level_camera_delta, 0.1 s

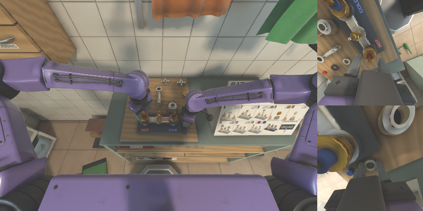R 155 605 282, 0 100 0, 33 0 94, 36. L -74 498 274, 1 100 0, -65 0 -76, 51. Base. Head 0 57. Camera 629, 0 84 54, 100 0 0

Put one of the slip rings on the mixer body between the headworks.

R500493500500501500488 L494478496500450500500 B500500500
